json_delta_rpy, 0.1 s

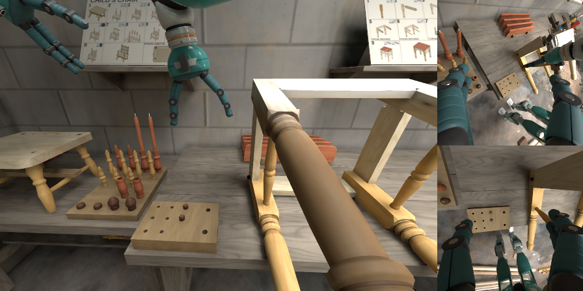R 604 1 976, 7 -20 -98, -11 -98 19, 126, tips 0 -73 147, 12 70 148, -12 70 148. L 659 281 1127, 22 -72 -66, -59 -63 50, 126, tips 0 76 145, 12 -74 147, -12 -74 147. Base. Head -5 23. Camera 200 -8 1061, 92 -8 -39, -9 -100 0

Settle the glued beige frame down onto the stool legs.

{"left": {"position": {"x": 0.0, "y": 0.0, "z": -0.3}}}
